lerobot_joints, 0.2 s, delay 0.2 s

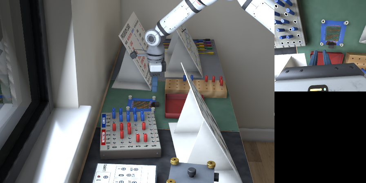R joints 29 50 84 0 45 -32, 606 -302 116, 1 0 -100, 5 -100 0, 18. Torso joints 512. Base. Camera 703 1344 880, -1 -90 -43, -100 2 0
{"j1.pos": 29.0, "j2.pos": 49.7, "j3.pos": 84.5, "j4.pos": 0.2, "j5.pos": 45.3, "j6.pos": -31.8, "grip.pos": 16, "t1.pos": 511.8, "forward.pos": 0.0, "left.pos": 0.0, "turn_left.pos": 0.0}

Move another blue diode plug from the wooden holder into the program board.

{"j1.pos": 38.0, "j2.pos": 50.2, "j3.pos": 83.8, "j4.pos": -0.3, "j5.pos": 45.6, "j6.pos": -37.4, "grip.pos": 16, "t1.pos": 511.8, "forward.pos": 0.0, "left.pos": 0.0, "turn_left.pos": 0.0}
